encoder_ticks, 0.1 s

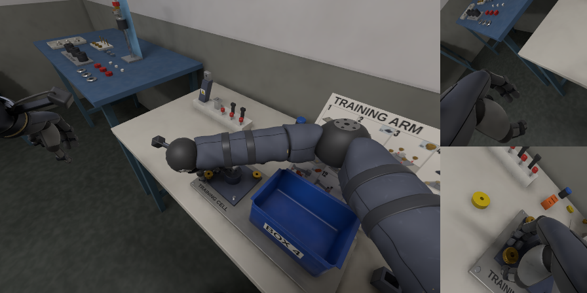R joints 85 2 -98 96 53 -103 122, 494 53 42, 0 0 -100, 87 -49 0, 35, tips 15 22 124, 24 72 126, 7 72 125, -10 41 64, -22 39 58. L joints 129 86 -110 131 69 -89 68, 430 380 203, 0 0 -100, -91 -42 0, 38, tips 15 -20 124, 24 -73 125, 6 -73 125, -10 -40 66, -22 -39 60. Torso joints 566. Base. Head 2 44. Camera 132 4 521, 72 3 -70, 4 -100 0
3018,2074,938,3141,2655,873,3440,35,15,22,124,24,72,126,7,72,125,-10,41,64,-22,39,58,3510,3030,799,3543,2838,1038,2819,38,15,-20,124,24,-73,125,6,-73,125,-10,-40,66,-22,-39,60,566,0,0,2048,2072,2552

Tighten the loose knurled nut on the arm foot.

3044,2160,916,3237,2608,1040,3226,35,14,22,124,24,71,126,7,72,125,-10,40,66,-22,39,60,3512,3029,801,3543,2840,1037,2818,38,15,-20,124,24,-72,125,6,-74,125,-10,-40,66,-21,-39,59,565,0,0,2048,2072,2552
